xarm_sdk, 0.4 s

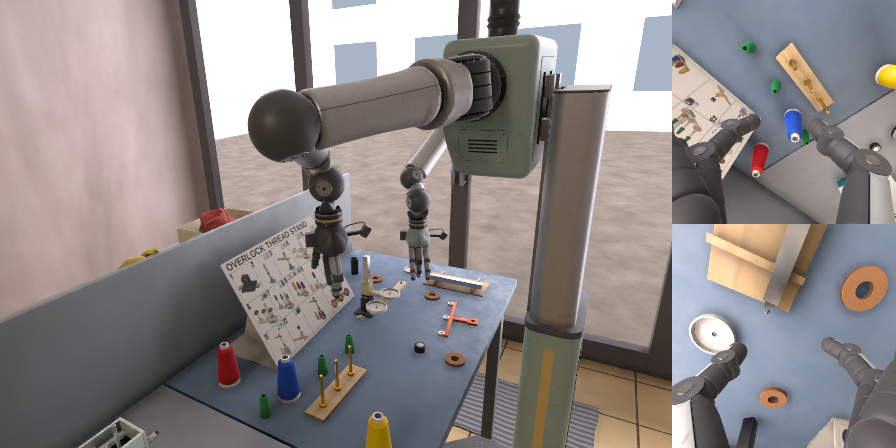R 331 -241 64, 0 -1 -100, -46 89 -1, 72, tips 0 -46 145, 23 102 129, 0 44 146, -23 102 129. L 322 297 247, -1 0 -100, -71 70 0, 46, tips 0 32 144, 23 -103 129, 0 -31 146, -23 -100 132. Base. Camera -169 1039 701, 51 -80 -33, -85 -52 -5
right.set_servo_cartesian([330.7, -240.7, 63.9, -179.6, 0.0, -152.5])
right.set_gripper_position(489)
right.move_thumb(0.0, -46.0, 144.7)
right.move_index(23.0, 102.4, 129.1)
right.move_middle(0.0, 44.1, 146.3)
right.move_ring(-23.0, 102.4, 129.1)
left.set_servo_cartesian([321.8, 296.8, 247.4, 180.0, -0.4, -134.7])
left.set_gripper_position(307)
left.move_thumb(0.0, 32.2, 144.3)
left.move_index(23.0, -102.6, 128.9)
left.move_middle(0.0, -31.0, 146.4)
left.move_ring(-23.0, -99.9, 131.6)
base.move(0.0, 0.0, 0.0)

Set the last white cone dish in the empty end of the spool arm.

right.set_servo_cartesian([374.3, -313.4, 45.4, -180.0, -0.1, -163.1])
right.set_gripper_position(493)
right.move_thumb(0.0, -46.3, 144.7)
right.move_index(23.0, 102.7, 128.8)
right.move_middle(0.0, 44.5, 146.3)
right.move_ring(-23.0, 102.5, 128.9)
left.set_servo_cartesian([322.0, 297.1, 247.1, 180.0, -0.4, -134.7])
left.set_gripper_position(310)
left.move_thumb(0.0, 32.4, 144.3)
left.move_index(23.0, -102.7, 128.9)
left.move_middle(0.0, -31.1, 146.3)
left.move_ring(-23.0, -103.8, 127.7)
